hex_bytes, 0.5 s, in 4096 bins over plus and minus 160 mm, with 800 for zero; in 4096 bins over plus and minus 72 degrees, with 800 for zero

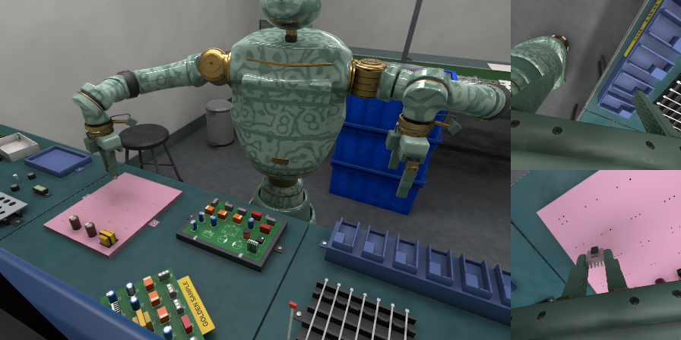R -413 491 757, 0 100 0, 75 0 -66, 23. L 346 404 606, 0 100 1, -21 1 -98, 110. Base. Camera 574, 1 54 84, 100 -2 0

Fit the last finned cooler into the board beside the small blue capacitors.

8EAC607E77F57FFCAED8A800800800800800800000800800800
